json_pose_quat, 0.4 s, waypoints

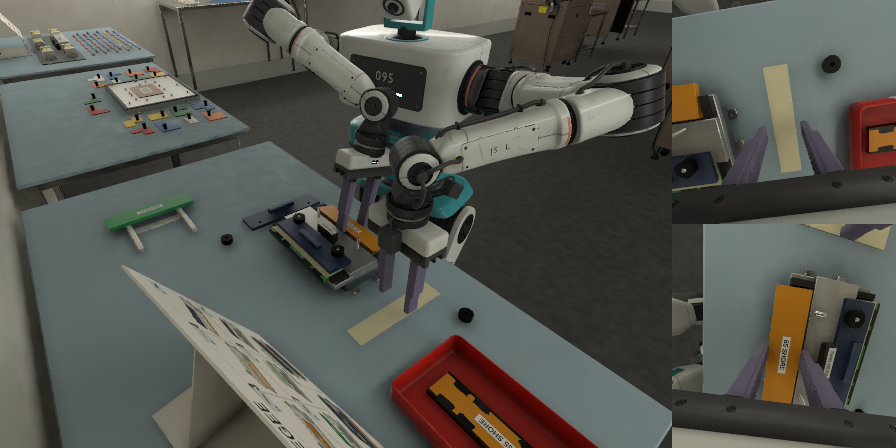R 358 80 901, 22 -5 -97, 95 -21 23, 49. L 472 274 896, 0 1 -100, 22 97 1, 52. Base. Camera 915 506 1404, -62 -52 -59, -65 76 0
{"right": {"position": [0.358, 0.080, 0.901], "rotation": [0.091, 0.776, 0.620, 0.071], "gripper": 0.049}, "left": {"position": [0.472, 0.274, 0.896], "rotation": [0.001, 0.112, 0.994, 0.003], "gripper": 0.052}, "base": [0.000, 0.000, 0.000]}

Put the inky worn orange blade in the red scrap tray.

{"right": {"position": [0.358, 0.080, 0.899], "rotation": [0.090, 0.776, 0.620, 0.072], "gripper": 0.064}, "left": {"position": [0.472, 0.274, 0.872], "rotation": [-0.001, 0.112, 0.994, -0.001]}}
